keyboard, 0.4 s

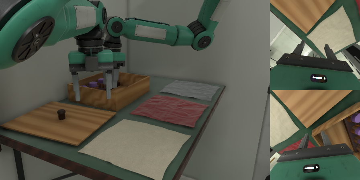R -93 252 865, -8 100 -4, -63 -2 78, 46. L -113 214 613, 1 100 0, 98 -1 20, 72. Base. Camera 371, 0 31 95, 100 -1 0

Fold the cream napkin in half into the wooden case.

R> d37 f2 s44 i1 q8 l2 L> d17 f16 s12 e15 x10
